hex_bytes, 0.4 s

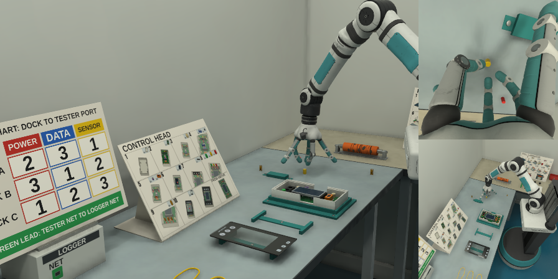R 364 562 1817, -7 100 -3, -23 2 97, 29, tips 0 -22 146, 107 -35 134, 13 19 146, -13 19 146, -107 -35 135. Base. Camera 616, -1 25 97, 100 3 0

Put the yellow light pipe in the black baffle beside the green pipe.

7F28018697E774670BCF68008008008088017F2800800800800800800800800800800800800
